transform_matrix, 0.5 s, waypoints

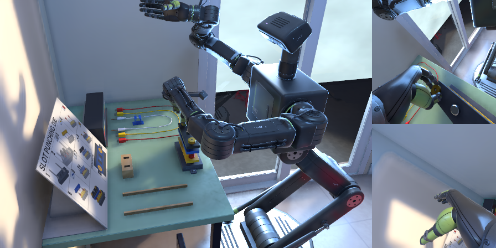R 469 -207 564, 85 51 17, 51 -86 2, 96, tips 15 -12 123, 21 106 124, 4 106 125, -13 107 122, -28 104 102. L 375 -107 132, 0 0 -100, 41 91 0, 18, tips 19 -30 124, 24 -64 125, 4 -62 125, -10 -42 56, -22 -41 51. Camera 608 1001 815, -18 -83 -52, -98 21 0
right matrix: -0.157 0.510 0.845 0.469 -0.074 -0.860 0.505 -0.207 0.985 0.017 0.172 0.564; gripper: 0.096; thumb: 0.015 -0.012 0.123; index: 0.021 0.106 0.124; middle: 0.004 0.106 0.125; ring: -0.013 0.107 0.122; little: -0.028 0.104 0.102
left matrix: -0.911 0.411 -0.003 0.375 0.411 0.911 -0.002 -0.107 0.002 -0.002 -1.000 0.132; gripper: 0.018; thumb: 0.019 -0.030 0.124; index: 0.024 -0.064 0.125; middle: 0.004 -0.062 0.125; ring: -0.010 -0.042 0.056; little: -0.022 -0.041 0.051

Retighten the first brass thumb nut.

right matrix: -0.156 0.511 0.845 0.468 -0.072 -0.860 0.506 -0.206 0.985 0.018 0.171 0.564
left matrix: -0.763 0.646 0.003 0.375 0.646 0.763 -0.002 -0.107 -0.003 0.000 -1.000 0.133; gripper: 0.003; thumb: 0.015 -0.065 0.107; index: 0.020 -0.042 0.116; middle: 0.005 -0.045 0.117; ring: -0.011 -0.043 0.055; little: -0.022 -0.042 0.050
